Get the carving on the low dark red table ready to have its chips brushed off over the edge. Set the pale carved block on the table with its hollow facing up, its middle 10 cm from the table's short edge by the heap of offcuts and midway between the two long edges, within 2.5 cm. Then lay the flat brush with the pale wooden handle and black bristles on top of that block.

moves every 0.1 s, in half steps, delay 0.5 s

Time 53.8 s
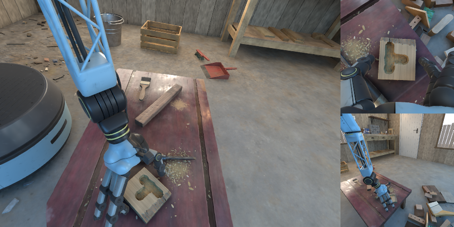C543 R494622302538586466435500424119t500428676i530625656m500569678r470625656e441450331

R492496610522518511500t500506500m500495500
R490500608522518511500t500507500m500495500
R490500608522516511500t500508500m500496500
R490500608522516511500t500497500m500499500
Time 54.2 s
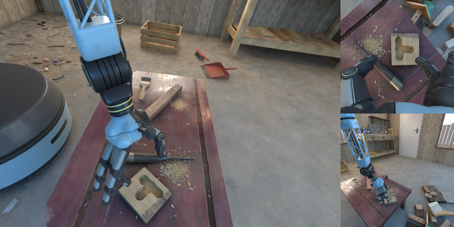C543 R493612315533590472429504430098t500437676i530625656m500559678r470625656e441439338

R493500608523518510500t500504500i500497503m500488499r500497503
R492500607523518510500t500501500i500499500m500499500r500499500
R490500606522518511500t500505500m500500501
R490500608522516511500t500505500m500504500
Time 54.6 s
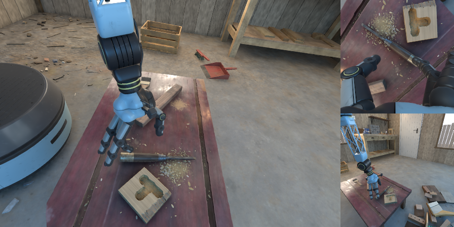C543 R490612341522596484419508442082t500445676i530625656m500550678r470625656e445433360

R490500608520516510500
R490500603521516509500i500503497r500503497
R490500606523516510500i500503497r500503497
R488500604523518510500i500503497r500503497e499506532
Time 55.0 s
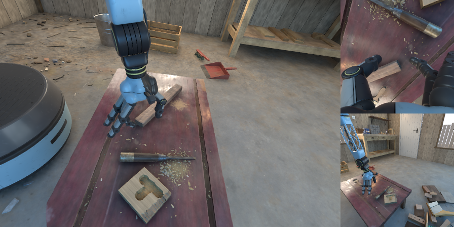C543 R488612364514599497411511455076t500446676i530621660m500546678r470621660e447432380

R489500607523518510500i500503497r500503497e499506524
R491502604523516510500i500503497r500503497e501508516
R491502604523516510500e502510514
R490500606521518509500i500505496r500505496e502510511
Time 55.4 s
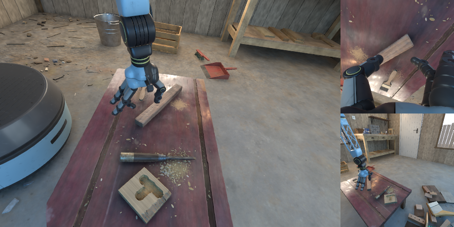C543 R486612384508599509406511466074t500450676i530619662m500547678r470619662e446433392

R488502604521518509500i500506495r500506495e502512507
R490508603523516510500i500505496e506520499
R489514600523516510500i500505496r500505496e510530493
R491528584520514507500i500505496r500505496
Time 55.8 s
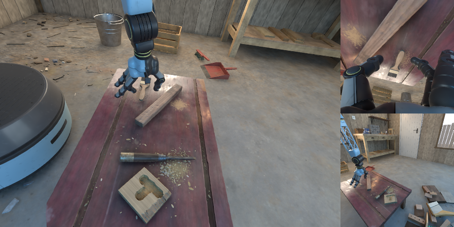C543 R483612407503597524402508480074t500450676i530616665m500547678r470616665e446434398

R494540564515512507500i500505496r500505496
R497548533510508503500r500503497
R499542512
R501526498i500502498
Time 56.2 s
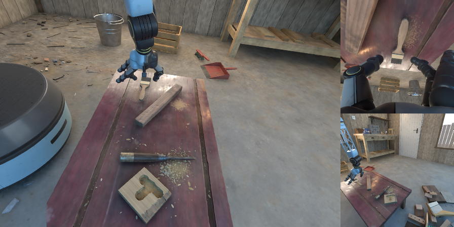C543 R480613432500592540400502496074t500450676i530620661m500547678r470619662e447439401

hold
hold
hold
hold
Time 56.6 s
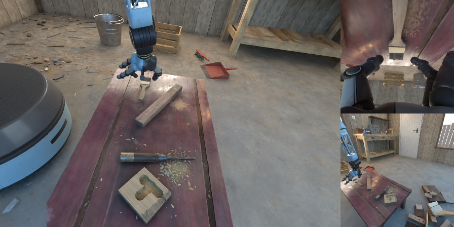C543 R479622441500589546400499502074t500450676i530623659m500547678r470624658e450449400

hold
hold
hold
hold
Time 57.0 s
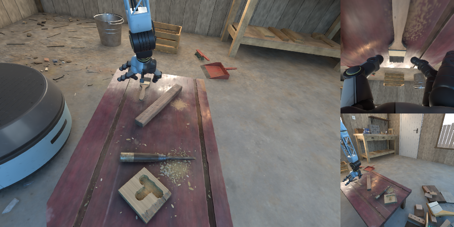C543 R479623441500589546400499502074t500450676i530623659m500547678r470624657e450450399

hold
hold
hold
hold
